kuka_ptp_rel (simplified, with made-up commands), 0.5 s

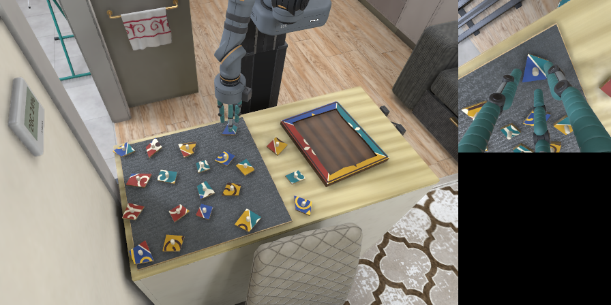R joints 17 38 45 116 -6 23 -75, 405 -321 60, 0 0 -100, -25 97 0, 45. Torso joints 887. Base. Camera 1136 -566 921, -56 19 -81, 31 95 0

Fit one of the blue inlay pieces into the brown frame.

PTP_REL {A1 -0.32, A2 0.42, A3 4.07, A4 -0.46, A5 1.03, A6 -4.19, A7 0.44}
GRIP(17.0)
